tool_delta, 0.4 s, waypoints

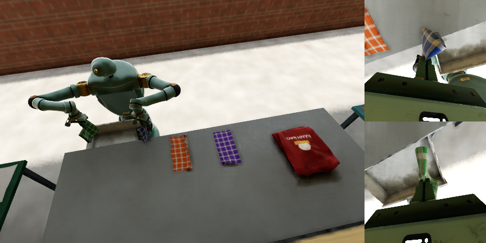R -760 1015 780, 0 100 0, -100 0 1, 4. L -318 995 766, 0 100 0, -93 0 38, 4. Base. Camera 1955, -3 78 62, 100 4 0

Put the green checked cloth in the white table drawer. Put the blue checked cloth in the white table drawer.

R483517576500499481496 L437559499500500443501 B500500500
